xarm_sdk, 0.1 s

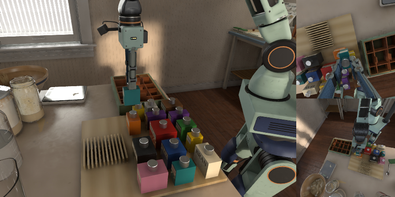R 500 169 193, 0 1 -100, 50 -86 -1, 25. Base. Camera 290 762 480, 21 -85 -49, -97 -25 2
arm.set_servo_cartesian([500.0, 168.6, 193.2, -179.3, -0.3, 30.3])
arm.set_gripper_position(152)
base.move(0.0, 0.0, 0.0)

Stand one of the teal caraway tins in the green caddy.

arm.set_servo_cartesian([529.6, 115.4, 194.2, -179.7, -0.3, 30.3])
arm.set_gripper_position(6)
